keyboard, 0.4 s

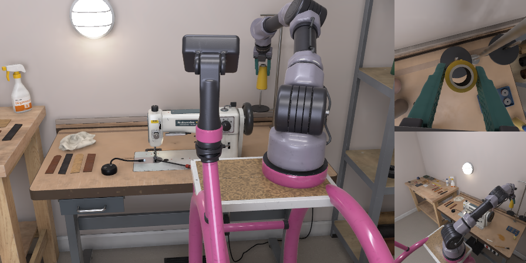R 306 527 1896, 12 89 43, 97 0 -25, 41. Camera 822, 0 40 92, 100 0 0

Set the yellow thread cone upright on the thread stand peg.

> d2 f16 w31 x4
